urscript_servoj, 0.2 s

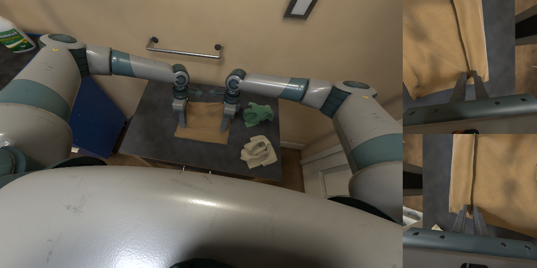R joints 66 22 -94 94 85 -82 -16, 474 -48 789, -33 5 -94, 94 -2 -33, 18. L joints 74 34 -107 101 90 -72 -24, 465 157 789, -32 -3 -95, -95 2 32, 20. Torso joints 769. Base. Camera 116 10 1471, 41 6 -91, 15 -99 0
servoj([1.1458, 0.3845, -1.6431, 1.6459, 1.4862, -1.4246, -0.2804]) # right
rq_move(220) # right
servoj([1.2952, 0.5869, -1.8730, 1.7707, 1.5650, -1.2651, -0.4119]) # left
rq_move(216) # left
set_torso([0.769])
set_base([0.000, 0.000, 0.0000])

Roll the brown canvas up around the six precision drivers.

servoj([1.1539, 0.3906, -1.6556, 1.6885, 1.4161, -1.4054, -0.2333]) # right
rq_move(214) # right
servoj([1.2999, 0.5953, -1.8811, 1.8134, 1.4853, -1.2377, -0.3563]) # left
set_base([0.000, 0.000, 0.0001])
